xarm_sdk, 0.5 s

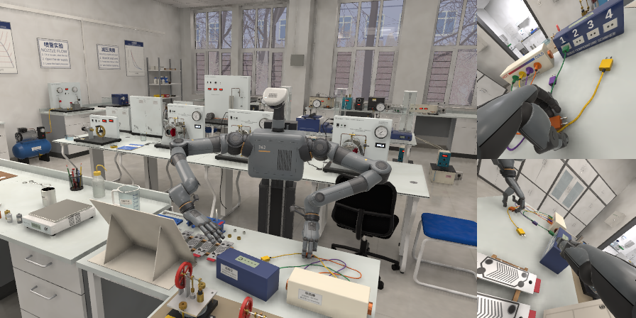R 564 -232 100, 8 16 -98, 46 87 18, 28, tips 58 103 74, 33 142 97, 6 153 101, -22 144 97. L 415 183 19, 0 -6 -100, -99 -12 1, 40, tips 16 -19 123, 26 -75 124, 6 -76 125, -13 -41 67. Base. Camera 1738 166 780, -94 -21 -26, -22 98 2
right.set_servo_cartesian([564.2, -232.1, 99.8, 169.9, -0.4, 151.9])
right.set_gripper_position(248)
right.move_thumb(57.6, 103.1, 74.2)
right.move_index(33.3, 142.5, 96.8)
right.move_middle(5.6, 152.6, 101.3)
right.move_ring(-21.9, 144.0, 96.7)
left.set_servo_cartesian([415.0, 182.5, 19.1, 179.6, -3.6, -83.3])
left.set_gripper_position(352)
left.move_thumb(16.3, -19.2, 123.4)
left.move_index(26.1, -75.1, 124.2)
left.move_middle(5.6, -75.8, 124.6)
left.move_ring(-13.1, -40.5, 66.8)
base.move(0.0, 0.0, 0.0)

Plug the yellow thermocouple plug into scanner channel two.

right.set_servo_cartesian([564.3, -232.2, 99.7, 169.9, -0.4, 151.9])
right.set_gripper_position(247)
right.move_thumb(57.6, 102.8, 74.5)
right.move_index(33.2, 142.8, 97.2)
right.move_middle(5.6, 152.8, 102.0)
left.set_servo_cartesian([374.5, 174.1, 23.5, 179.6, -3.1, -87.1])
left.set_gripper_position(351)
left.move_thumb(16.4, -18.9, 123.4)
left.move_index(25.9, -75.1, 124.2)
left.move_middle(5.6, -75.5, 124.5)
left.move_ring(-13.5, -40.4, 66.1)
